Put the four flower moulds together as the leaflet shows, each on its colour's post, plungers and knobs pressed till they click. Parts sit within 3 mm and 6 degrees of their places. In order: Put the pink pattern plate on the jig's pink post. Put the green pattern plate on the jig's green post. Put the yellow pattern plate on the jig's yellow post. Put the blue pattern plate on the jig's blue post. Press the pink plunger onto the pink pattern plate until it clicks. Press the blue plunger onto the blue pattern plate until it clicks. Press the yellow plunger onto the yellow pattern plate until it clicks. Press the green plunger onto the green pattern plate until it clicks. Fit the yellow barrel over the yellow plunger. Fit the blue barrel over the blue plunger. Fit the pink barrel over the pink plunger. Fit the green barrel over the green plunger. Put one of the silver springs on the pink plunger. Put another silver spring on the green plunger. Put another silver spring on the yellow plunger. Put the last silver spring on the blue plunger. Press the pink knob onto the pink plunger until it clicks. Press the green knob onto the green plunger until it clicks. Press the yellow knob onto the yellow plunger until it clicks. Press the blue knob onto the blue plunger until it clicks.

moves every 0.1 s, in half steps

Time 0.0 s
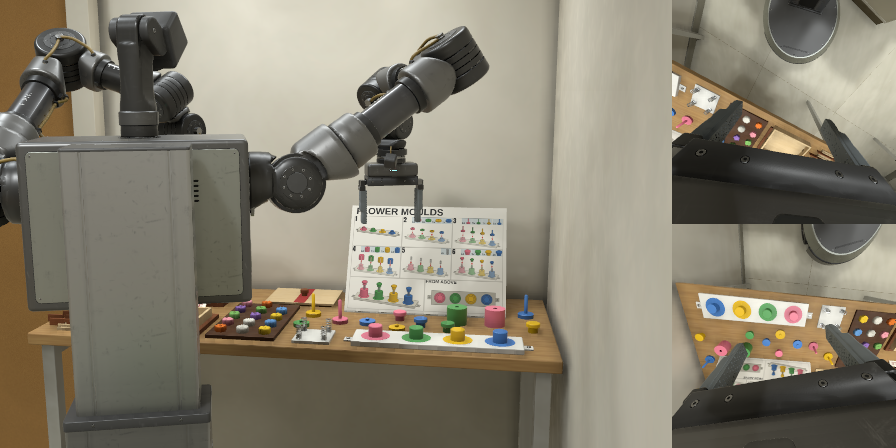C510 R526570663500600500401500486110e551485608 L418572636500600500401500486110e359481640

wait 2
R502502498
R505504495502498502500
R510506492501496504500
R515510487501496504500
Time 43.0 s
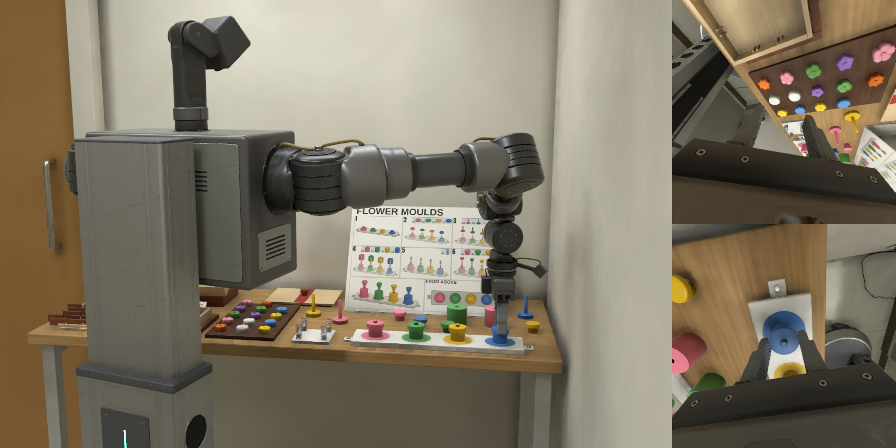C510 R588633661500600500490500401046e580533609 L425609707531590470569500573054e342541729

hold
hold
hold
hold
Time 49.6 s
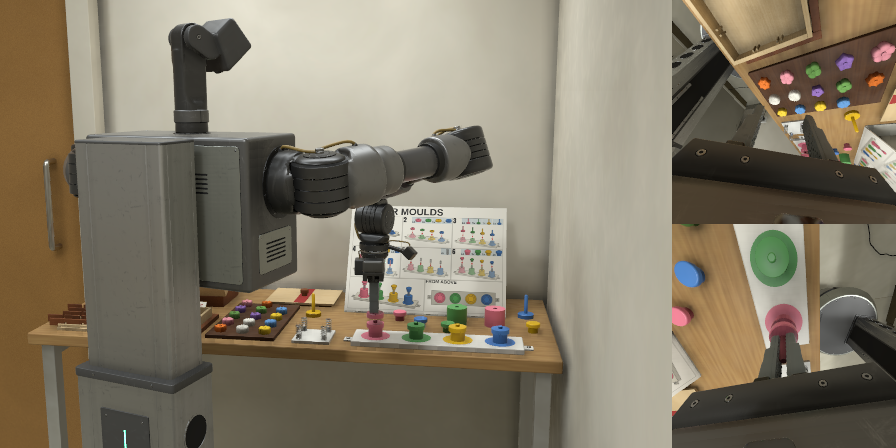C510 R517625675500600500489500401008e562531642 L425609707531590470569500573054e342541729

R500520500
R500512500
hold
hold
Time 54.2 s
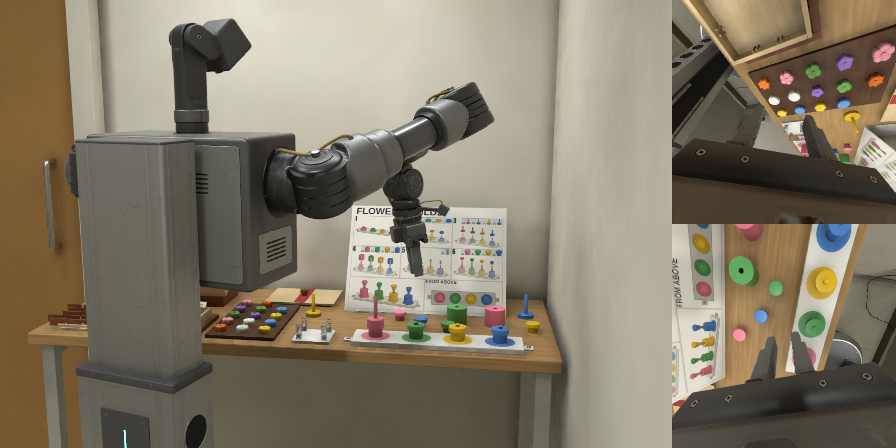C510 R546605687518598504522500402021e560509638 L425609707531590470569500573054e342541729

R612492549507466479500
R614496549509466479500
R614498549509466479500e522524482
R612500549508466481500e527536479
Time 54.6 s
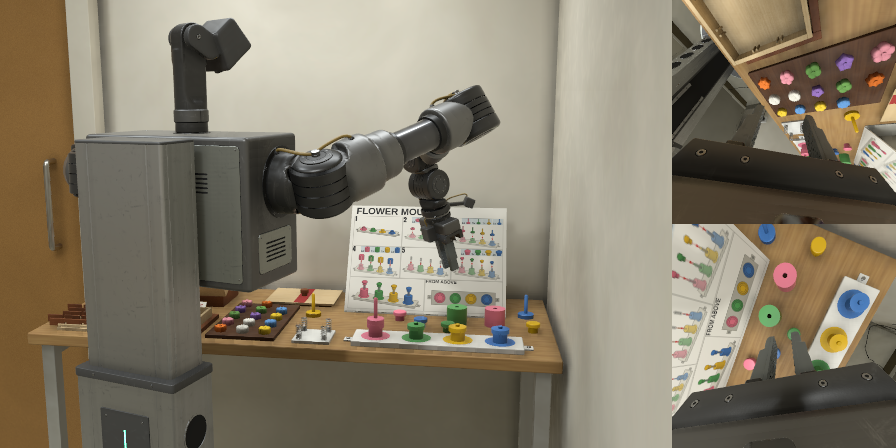C510 R568604697529595514544500410021e563511635 L425609707531590470569500573054e342541729

R612500551510466482500e530542476
R612502551512466482500e530546474
R610504550514466483500e528546475
R610508550514466483500
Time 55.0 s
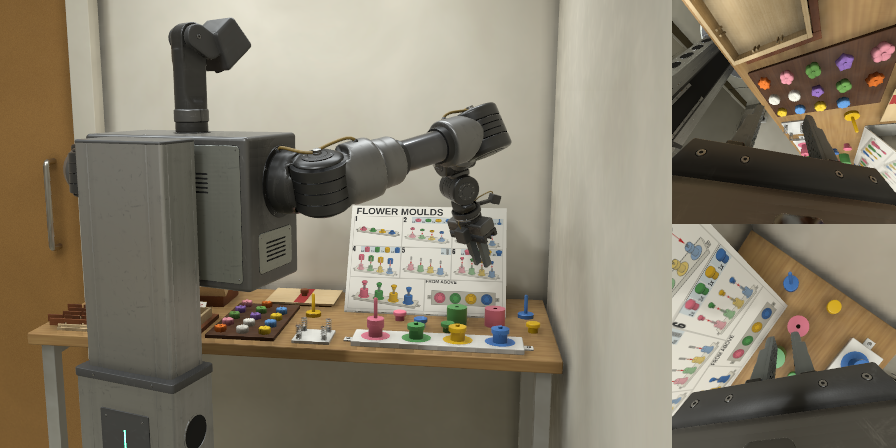C510 R589604707534590528563500423021e568519631 L425609707531590470569500573054e342541729

R609512552516466483500
R608518552516466483500
R602530550517466485500e514566493
R596542547517466487500e508576500
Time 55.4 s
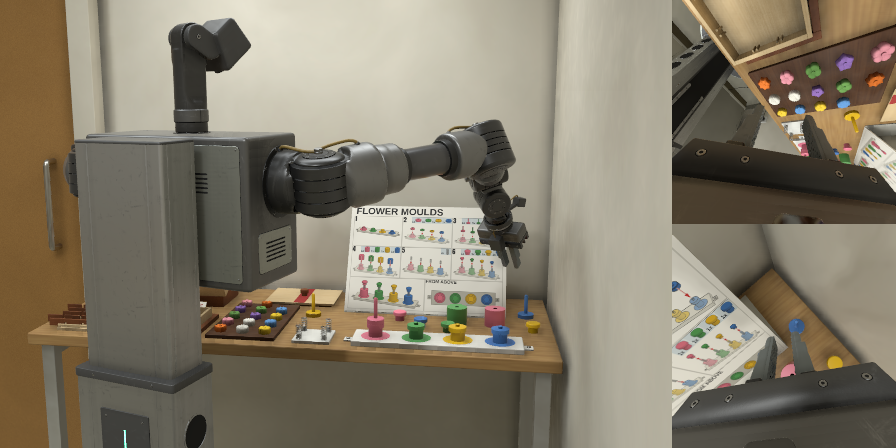C510 R607607716534584542578500437021e571528630 L425609707531590470569500573054e342541729

R580558538517468489500e503578507
R557564529517472489500
R527560516512480492500
R509544508
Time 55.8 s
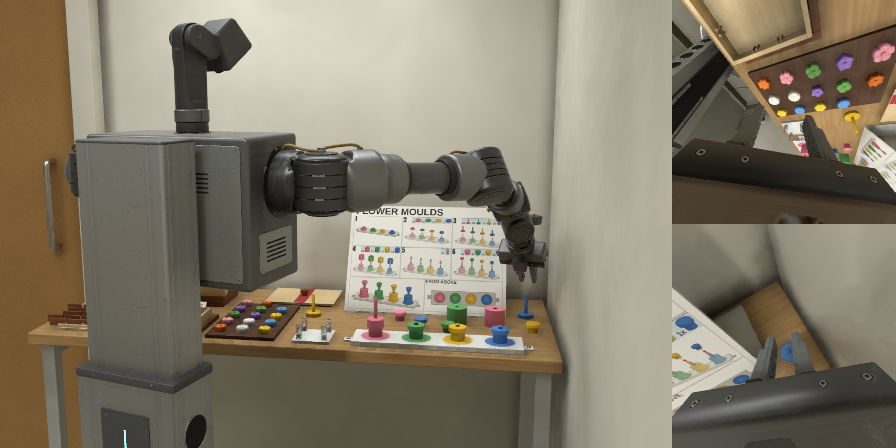C510 R620619722530577556588500453021e570541631 L425609707531590470569500573054e342541729

R498526502502496498500
R498512500
hold
hold
hold
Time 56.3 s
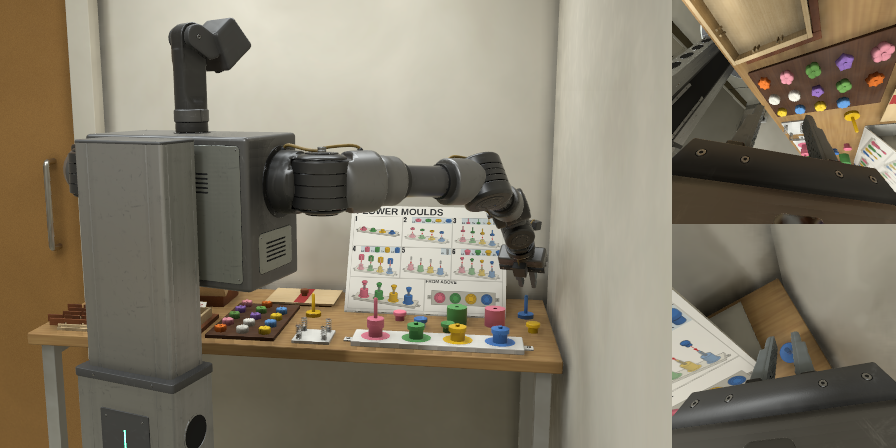C510 R619622722530576557589500454021e570544632 L425609707531590470569500573054e342541729

R498526500
R498550500
R498566500
R500562500
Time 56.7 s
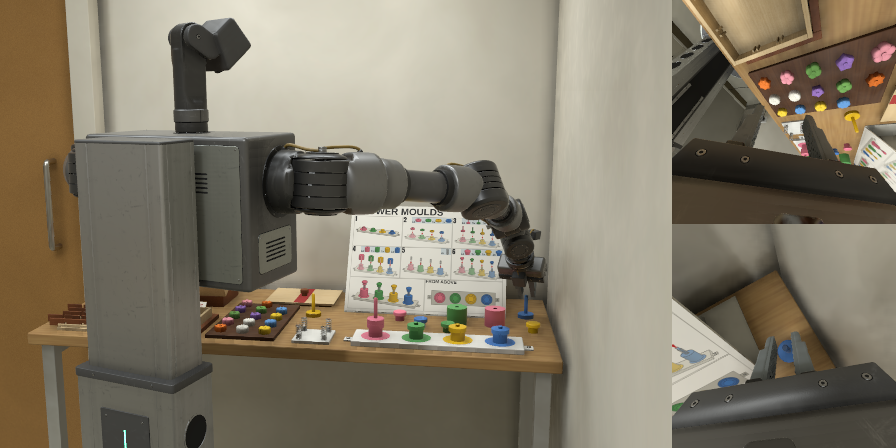C510 R619629722530577557589500454021e568550633 L425609707531590470569500573054e342541729

R498550500
R498536500502500500479
R500520502
R500512500
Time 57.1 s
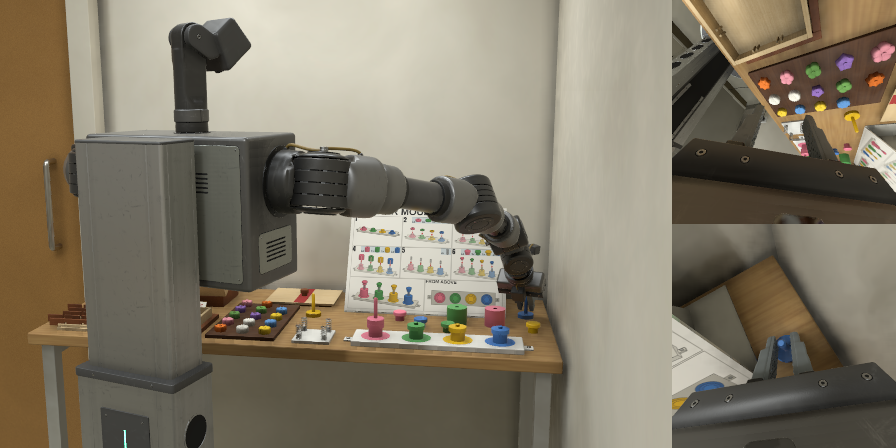C510 R619637722529576558589501454011e566556635 L425609707531590470569500573054e342541729

hold
hold
hold
hold
R498474498500504500500
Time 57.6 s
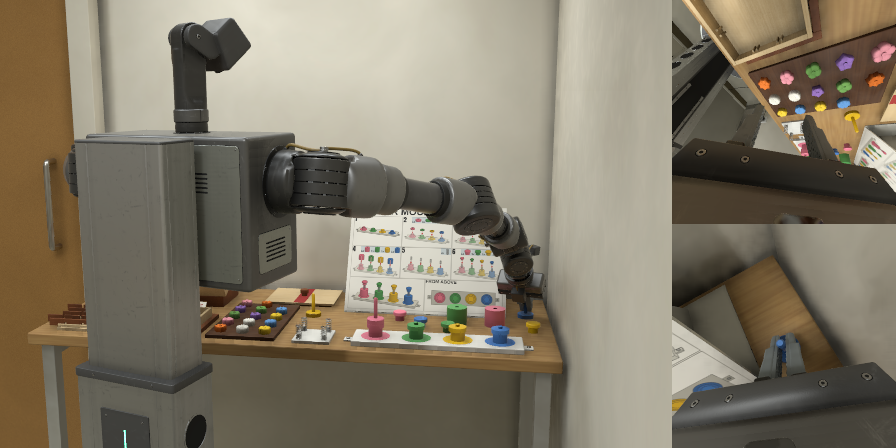C510 R619638722530576558589500454008e566557635 L425609707531590470569500573054e342541729

R496444491500508500500
R488416471500516500500
R473416443500524502500
R462430420500528502500e549422414
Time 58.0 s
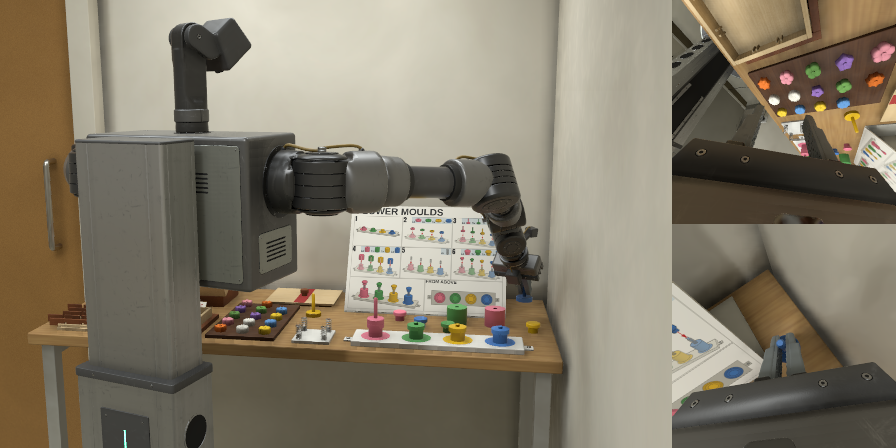C510 R616623715537576554582501443008e573544626 L425609707531590470569500573054e342541729

R455454406500528502500
R451476395498528502500
R449488395500528500500
R447494393500528500500
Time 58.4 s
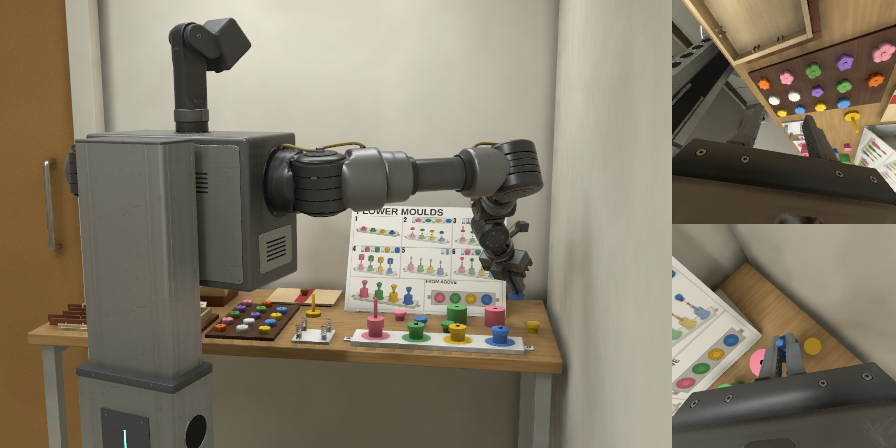C510 R606618695546576546570501429007e580536609 L425609707531590470569500573054e342541729

R447500393500528502500e514490444
R447502393498526502500e511488457
R450504397498526502500
R457506407498524500500
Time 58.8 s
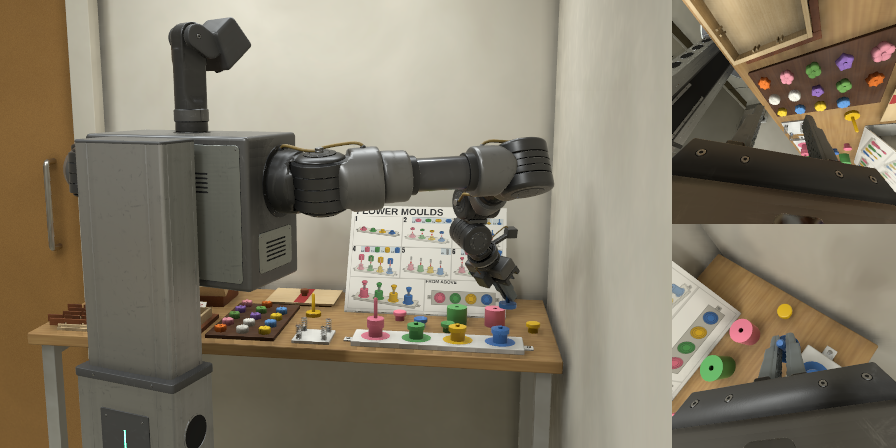C510 R596618675552576538557501418008e582534599 L425609707531590470569500573054e342541729

R462506420500522500500
R469510436498518500500
R476512450498514502500
R485516472498508502500
